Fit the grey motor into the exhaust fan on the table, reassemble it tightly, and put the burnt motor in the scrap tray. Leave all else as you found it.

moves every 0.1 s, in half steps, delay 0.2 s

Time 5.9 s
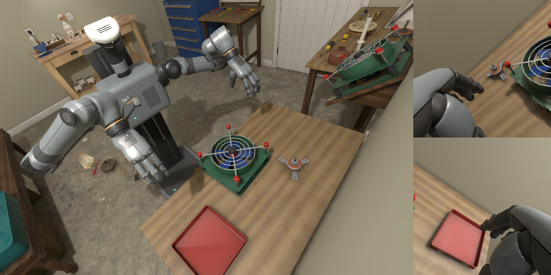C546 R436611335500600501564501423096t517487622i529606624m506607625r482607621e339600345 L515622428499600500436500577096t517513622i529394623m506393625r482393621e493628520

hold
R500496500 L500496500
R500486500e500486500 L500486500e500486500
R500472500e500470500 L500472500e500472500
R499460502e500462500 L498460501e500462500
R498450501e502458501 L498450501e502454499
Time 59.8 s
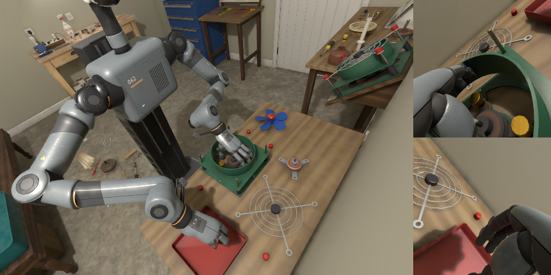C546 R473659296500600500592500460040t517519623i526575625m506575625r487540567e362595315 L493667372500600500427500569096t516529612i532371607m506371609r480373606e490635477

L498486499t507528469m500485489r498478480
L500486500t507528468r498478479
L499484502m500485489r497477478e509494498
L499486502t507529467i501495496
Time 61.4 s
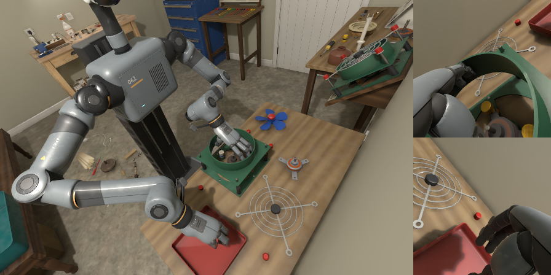C546 R473659296500600500592500460040t517519623i526575625m506575625r487540567e362595315 L493657372500600500428500569096t517527613i532369606m506369607r480371605e492634475

L500484500t509531464
L500486500t509531464m500487489
L500486500t510531464i500498498
L500486500t510531464m500487490
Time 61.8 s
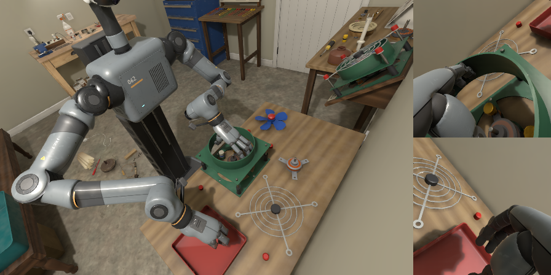C546 R473659296500600500592500460040t517519623i526575625m506575625r487540567e362595315 L493654372500600500428500569096t517527613i532369606m506369607r480371605e493634475

L500486500t510531464i500498499
L500484500t510531464
L500484500t510531464
L498486499t509531464i500499499
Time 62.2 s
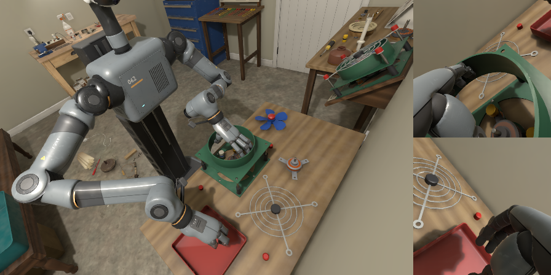C546 R473659296500600500592500460040t517519623i526575624m506575625r487540567e362595315 L493652372500600500428500569096t518527613i532369606m506369607r480372605e493633474

L498486501t508531463
L499488502t508531463
L500492500t508531464m500487491
Lt508531464i500500499
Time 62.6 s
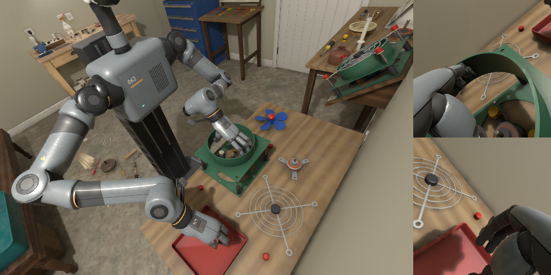C546 R473659296500600500592500460040t517519623i526575625m506575625r487540567e362595315 L493649372500600500427500569096t519527614i532369606m506369607r480372605e494633473

Lt508531464i500500499
L498496501t508531464i500500501
Lt508531464i500501501
Lt508531464i500501501m500488491
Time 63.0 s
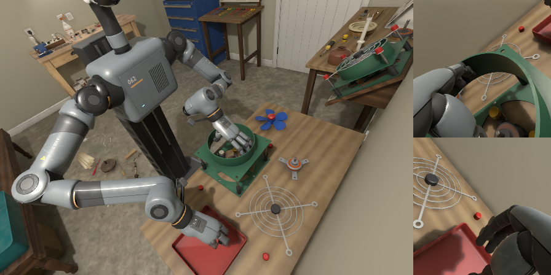C546 R473659296500600500592500460040t517519623i526575625m506575625r487540567e362595315 L493649372500600500427500569096t519527614i532369605m506368608r480372605e494633472

Lt507531464
Lt507531464
Lt507531464
Lt507531464
Lt507531464
R500498506t500504500i500497500m500495499 L504494501t507531464m500489491
R506492523500502500500i500495500 L512488503t507531464
R512486545500506500500m500496500 L525484507t507531464
R519480570500510500500t501507499m500497499r500500499 L550488515t507531464m500488492e517484522
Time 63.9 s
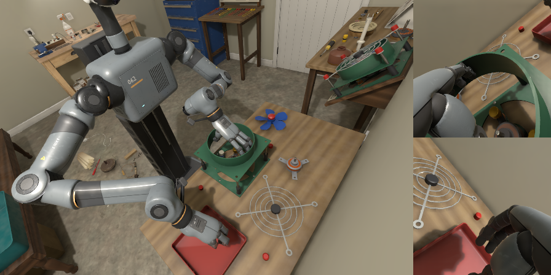C546 R473659296500600500592500460038t517520623i526575625m506574625r487540567e362595315 L493649372500600500427500569096t519527614i532370606m506369608r480372605e494633472

R524474588500512500500t500499500i500500501m500500501r500501500 L573492521t507531464e521480533
R526470595500512500500t500504500i500497500m500497500 L588492526t507531464r497474472
R526472595500512500500t501516497i499490498m500491498r500500498 L596492528t506531464
R526472595500512500500t500499501i500500499m500501500r500499500 L598494527t506531464m500489492
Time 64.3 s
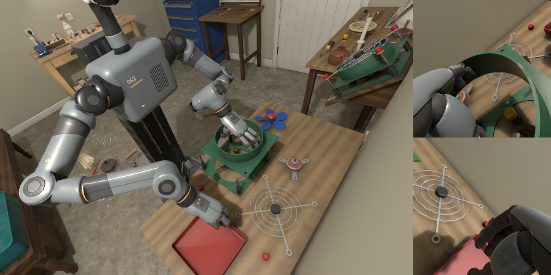C546 R477655310500600500589500454028t517525623i526571625m506570624r487540566e365599315 L503647375500600501427499569096t519527613i532370606m506369608r480372605e497630477

R526474595500512500500i500503500m500503501 L597496526t506531464
R526476597500512500500m500505501r500500501e570532510 L598498527t506531464
R526482597500514500500e577532514 L598498527t506531464
R528494598500512500500e581536524 L598496529t506531464
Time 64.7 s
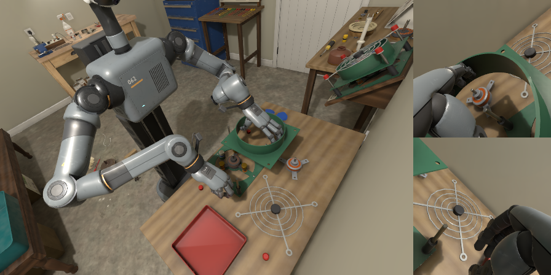C546 R484648331500600500584500446024t517528623i525568624m506568624r487540566e376608317 L525647380499600501428499569096t518527613i532370606m506368608r480372605e500626484

R527506600502512501500e582540532 L598496529t506531464m500490492
R526516597502512501500e582538541 L598496527t506531464
R526524595500512500500e578536548 L597500526t506531464
R526526595500514500500e576534554 L595510526t506531464
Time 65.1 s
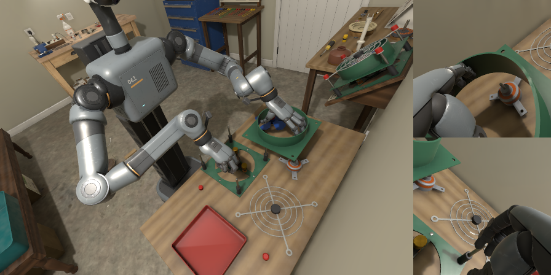C546 R490647353500600500578500437029t517524624i526569624m506570624r487540566e394615322 L547647386499600501428499569096t518527613i532370606m506369608r480372605e504620487

R524530595500514500500e572530561 L592524527t506531464
R524532590500512500500e563526562 L584542525t506531464
R522534581500510500500e552522559 L579552521t506531464
R516534561500508500500e535516546 L573558519t506531464
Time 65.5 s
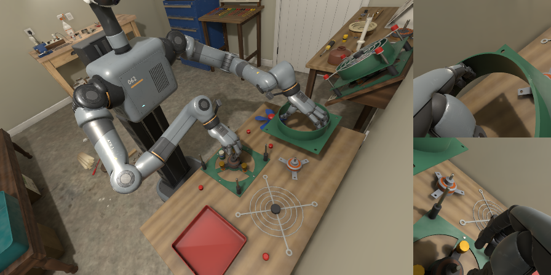C546 R496653374500600500571500429029t517524624i526569624m506570624r487540566e411623333 L569651392499600501428499569096t518527613i532370606m506369608r480372605e507616486

R508528538 L566558517499500498500t506531464
R502514515 L547566512t506531464
L529570507t506531464
L512564503t506531464
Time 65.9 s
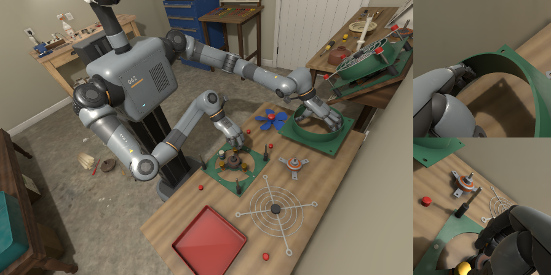C546 R500660389499600500566500425029t517524624i526569624m506570624r487540566e419627344 L587665397499600500428499569096t518527613i532370606m506369608r480372605e509616478

L500548500t506531464
L496534499t506531464
L496522499t506531464
L498508499t506531464
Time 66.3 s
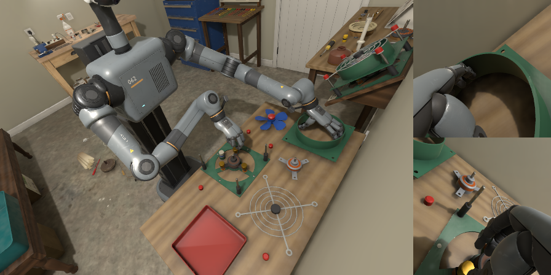C546 R500660389500600500567500425029t517524624i526569624m506570624r487540566e419627344 L590679397500600500428500569096t518527613i532370606m506369608r480372605e507618474

Lt506531464
Lt506531464
Lt506531464
Lt506531464
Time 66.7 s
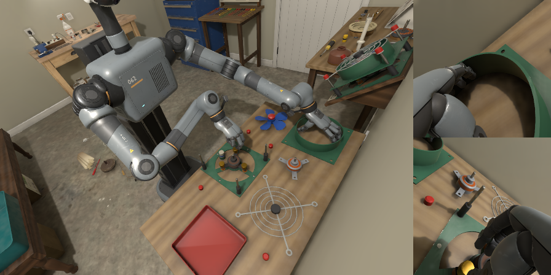C546 R500660389499600500567500425029t517524624i526569624m506570624r487540566e419627344 L590681397500600500428500569096t518527613i532370606m506369608r480372605e507619474

Lt506531464
Lt506531464
Lt506531464
Lt506531464
R498504499 Lt506531464
R498518501501502498500 L498500499t506531464
R497530503 L498502499t506531464
R497534503 Lt507531464
R498534501 Lt507531464
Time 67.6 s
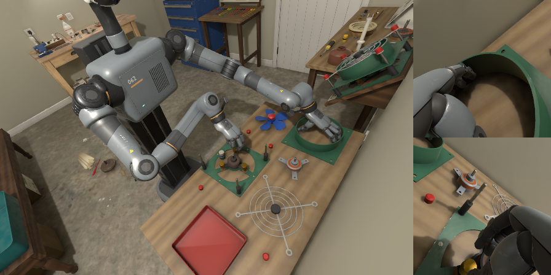C546 R499664389500600500566500425029t517524624i526569624m506570624r487540566e418628344 L590681397500600500428499569096t518528613i532370606m506369608r480372605e507619473

R500526500 Lt507531464
R500516500t500506499i500497500m500497500 Lt507531464
R499510502t500507499i499492500m500491500 Lt507531464
Rt500506500i499490500m500490500 Lt507531464
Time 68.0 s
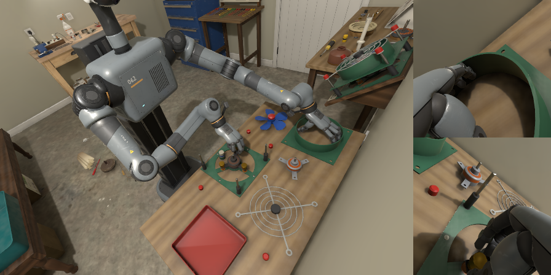C546 R499669389500600500566500425029t517524624i526569624m506570624r487540566e417629345 L590681397499600501428499569096t518528613i532370606m506369608r480372605e507619473

R500502500i500496500m500501500 Lt507531464
R498502501500492500500t500502500i500500499m500498499 Lt507531464
R497502503500472500500t502519493i499493497m500490495r500500498e490484470 Lt507531464
R498502501500444500500t504533485i499483494m500481492r500500497 Lt507531464
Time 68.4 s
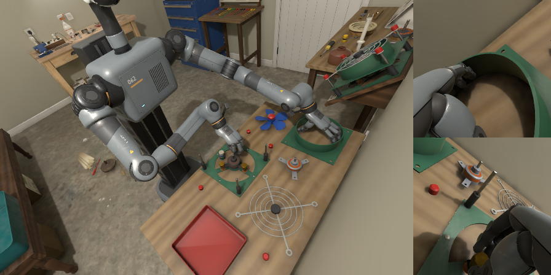C546 R500670389500600500566500425019t517529624i525563625m506566625r487540566e417629345 L590681397499600501428499569096t518528613i532370606m506369608r480372605e507619473

R498500499499414502500t505539480i498479492m500478490r500500497 Lt507531464
R498498499501394502500r500500497e465436415 Lt507531464
R496500499502388501500t505538480i498480492m500478490r500500497 Lt507531464
R496500499502388501500r500500497e488410434 Lt507531464
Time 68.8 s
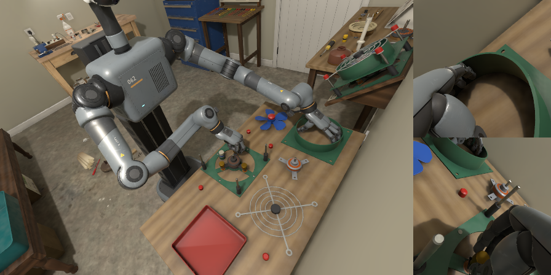C546 R499671389500600500594500467014t517532623i525562624m506564624r487540563e412623335 L590681397499600501428499569096t518528613i532370606m506369608r480372605e507619473

R498498499501392502500r500500497 L502500501t507531464
R498498499501400502500 Lt507531464
R501498498502418501500r500501497 Lt508531464
R501498498501438498500t504532485i499484494m500482492r500501498 Lt508531464
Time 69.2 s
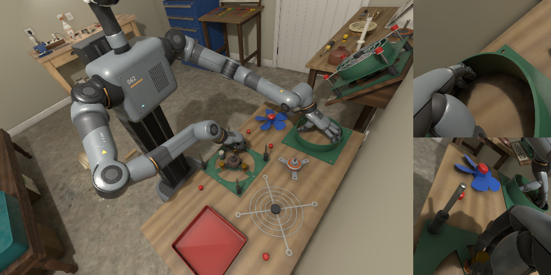C546 R498671389499600500583501556014t517532623i525561624m506564624r487540559e413598319 L590681397499600501428499569096t518528613i532370606m506369608r480372605e507619473

R502496501500464500500t501513496i500494498m500493498r500500501e532446503 Lt508531464
R502496501t499500500i500501500m500501500 Lt508531464
R502494501t500499500 Lt508531464
Ri500502500m500502500 Lt508531464
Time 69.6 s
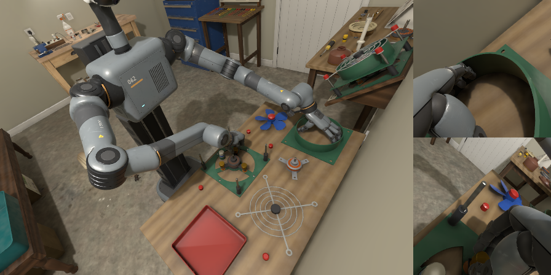C546 R498671389500600500563500578017t518530623i525562624m506565625r487541559e419586319 L590681397499600501428499569096t518528613i532370606m506369608r480372605e507619473

R504492501t500499500i500502500m500502500 Lt508531464
R508492502t500496500i500505500m500505500r500500501 Lt508531464
R508494502t499490499i501510500m500509499r500499504 Lt508531464m500489493
Rt499490499i501508500m500506499r500500505 Lt508531464
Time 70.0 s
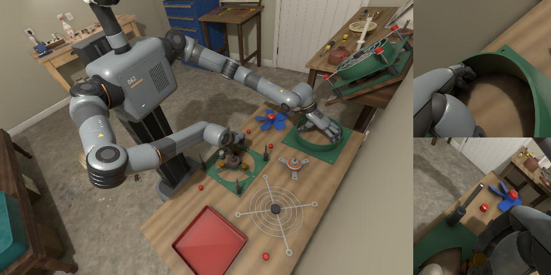C546 R499670389499600500563500578022t518527624i525565624m506567625r487541560e420586319 L590681397499600501428499569096t518528613i532370606m506369608r480372605e507619473

Rt499493500m500503500r500500505 Lt508531464
Rt500499500 Lt508531464
Rr500500502 Lt508531464
Rt500502500 Lt508531464
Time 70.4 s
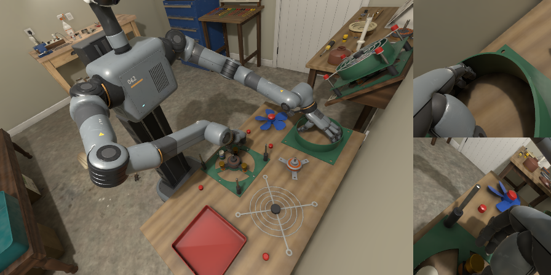C546 R499669389499600500563500578040t516517623i526573624m506574624r487540565e420586319 L590681397499600501428499569096t518528613i532370606m506369608r480372605e507619473

Lt508531464
R498500499 L501500498t508531464
R500500500 L500500500t508531464
R500500500 Lt508531464
Lt508531464m500490492
Lt508531464
Lt508531464
Lt508531464
Lt508531464
Lt508531464
Lt508531464
Lt508531464
Lt508531464
Lt508531464
Lt508531464
Lt508531464
Lt508531464
Lt508531464
Lt508531464
Lt508531464
Lt508531464
Lt508531464
Lt508531464
Lt508531464
Lt508531464
Lt508531464
Lt508531464
Lt508531464
Lt508531464m500489492
Lt509531464
Lt509531464
Lt509531464
Lt508531464
Lt508531464
Lt508531464
Lt508531464
Lt508531464
Lt508531464
Lt508531464
Lt508531464
Lt508531464
Lt508531464
Lt508531464
Lt508531464
Lt508531464m500488492
Lt508531464
Lt508531464
Lt508531464m500489492
Lt508531464
Lt508531464
Lt508531464
Lt508531464
Lt508531464
Lt508531464
Lt508531464
Lt508531464
Lt508531464
Lt508531464
Lt508531464
Lt508531464m500490492
Lt508531464
Lt508531464
Lt508531464
Lt508531464
R499500502 Lt505521483i500502503m500495498r498484487
R500504515 Lt501505499i499508507m500505505r500500503
R502508528 L500498500t499501501i499512509m500511509r501508508
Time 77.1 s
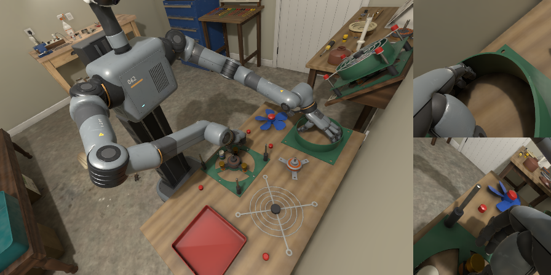C546 R499669389499600500563500578038t517519623i526574624m506574624r487540566e420586319 L590681397500600501428499569096t518528613i532370606m506369608r480372605e507619473

R509506513 Lt499498502i499507505m500508506r501506505
R516500488 L499500502t499496502i499505504m500506504r501507505
R527498487t500504500 Lt499496502i500502501m500501500
R534498497t499505500 L501494498t499481508i500511504m500505501
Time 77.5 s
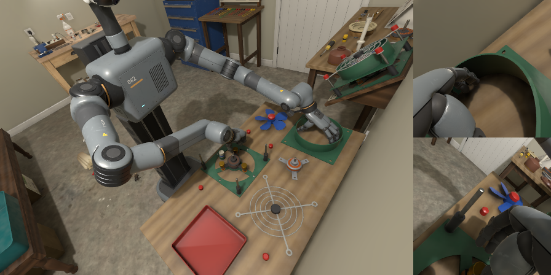C546 R500670392499600500563501578042t518516623i526574624m506574624r487540566e422587320 L590681397500600500428500569096t517528615i531380614m506378615r480378612e507619473

R532498513t499507500 L501480498t500500501i500501500m500502501
R523498528t500509500 L502460501t500496502i500504502m500502501
R504500537t502510499 L499438504t500484505i500510504m500506502
R487500536e507504506 L497422503t500506497i500497500m500500501r500501500
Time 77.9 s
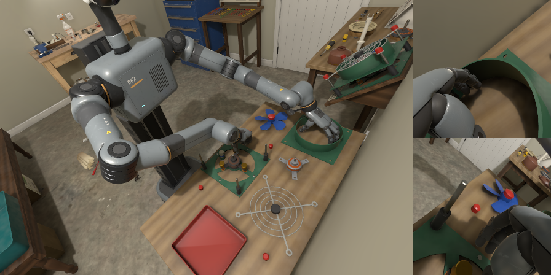C546 R506670391499600500563500578042t514515624i526574624m506574624r487540566e425587322 L590678396500600500428500569096t517519620i530386617m506382617r481381614e507618474

R472500525t506506500e493502496 L491428508500506500500i501493497m500497500
R463500506t505500500e479504486 L484446512500516500500
R468502487t503498501e476500483 L482466513500534500500
R479502473t501496501e476494483 L482484513499548502500r500499500
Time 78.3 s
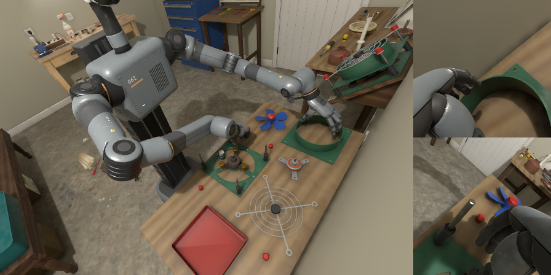C546 R503670398499600500562500578031t517526623i526574624m506574624r487540566e427588324 L589663398500600500430500571096t516522618i530384617m506382618r481382614e509615479

R493500467t499493501e483488487 L478496519501558502500
R507500462t497490501e490486491 L472500525502564501500
R523500471t495490501e508488502 L469500528500570500500
R539500482t492492500 L466502532499576502500
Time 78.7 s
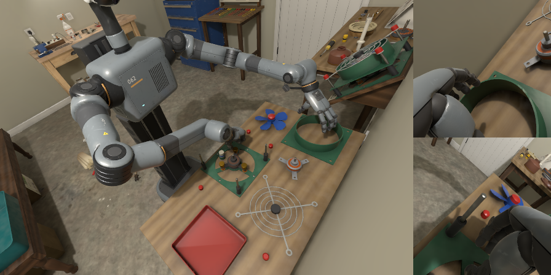C546 R499670393499600501563500578031t523526623i526574624m506574624r487540566e422587320 L584659402500600501462500592096t516525616i530382616m506381617r481381614e511611485

R538500505t492499500 L465502534499578502500
R531498524 L466502538501578502500
R513496533t498505500 L463500539501578502500
R496496534t501507500 L463500533499576502500
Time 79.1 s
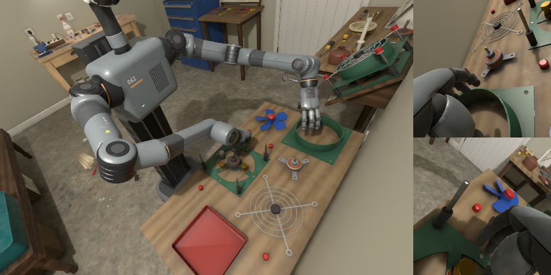C546 R506670392499600500563501578045t513513624i526574624m506574624r487540566e427586323 L575660410501600500526500597096t516526616i530382616m506381617r481381614e513606485

R479498529t504508500 L467500526500562500500
R467500520t509507500 L478502519502542501500
R460502503t511502500 L488500513502522501500
R463502485t511495501
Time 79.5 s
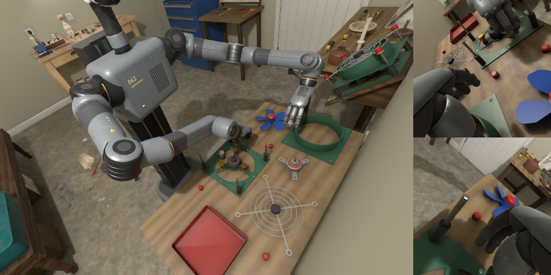C546 R506670396500600500562500578034t507523622i526574624m506574624r487540566e428587324 L570660416501600500564500577096t516526616i530382616m506381617r481381614e514605481

R478504469t506491501 L494498498
R497502460t503489502 L497500495
R516500465t499490501 L501502496
R528500477t496493501e510484503 L502502499499502502500
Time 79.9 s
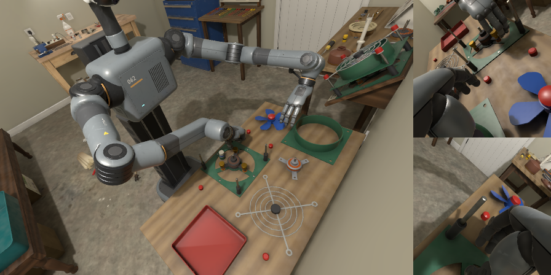C546 R499670394499600500562500578033t523524623i526574624m506574624r487540566e423587321 L568659417501600500568500573096t516526616i530382616m506381617r481381614e515604481

R508496488t495498500e502486499
R481492494t495501500 L501500502500500500500
R476494495t497503500
R488498497t499504500
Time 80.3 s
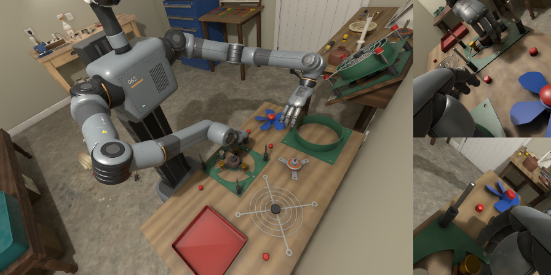C546 R501669389499600500563500578042t519515624i526574624m506574624r487540566e423585320 L569660417500600500569500572096t516526616i530382616m506381617r481381614e515604480

hold
hold
hold
hold
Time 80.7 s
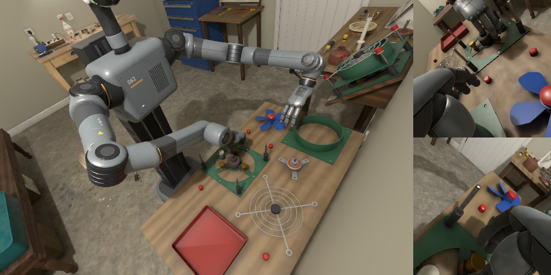C546 R499669389499600500563500578039t517519624i526574624m506574624r487540566e421584319 L568660417500600500569500572096t516526616i530382616m506381617r481381614e515604480

hold
L498498499
hold
hold
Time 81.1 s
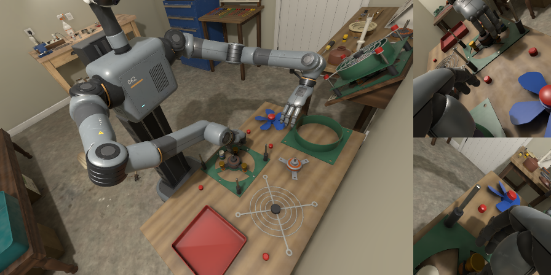C546 R499669389499600500563500578038t517519624i526574624m506574624r487540566e421584319 L568660417500600500569500572096t516526616i530382616m506381617r481381614e515604480

hold
Lt500499500i500501501m500501500r500501500
Lt500495502i499505504m500504502r502520505
Lt500491504i499509506m500508505r505558495
Lt500489505i499510506m500510506r506572469
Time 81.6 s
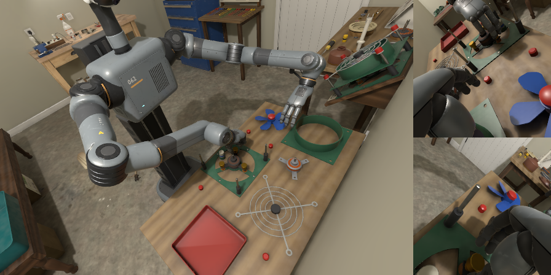C546 R499669389499600500563500578038t517519624i526574624m506574624r487540566e421584319 L568660417500600500569500572096t517524617i530383617m506382618r481386616e515604480

Lm500508505r504552452
Lm500505503r501521464
Li500502501
Lr500501493
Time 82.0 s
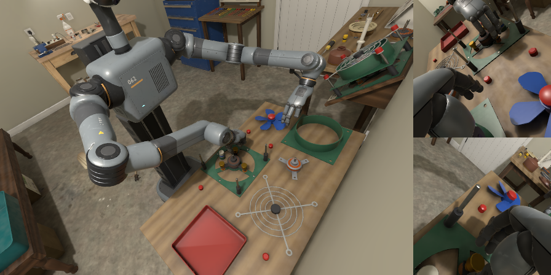C546 R499669389499600500563500578038t517519624i526574624m506574624r487540566e421584319 L568660417500600500569500572096t517513622i529393623m506392624r487459575e515604480

Lr500500495
Lr500500496
R515504504
R533508510
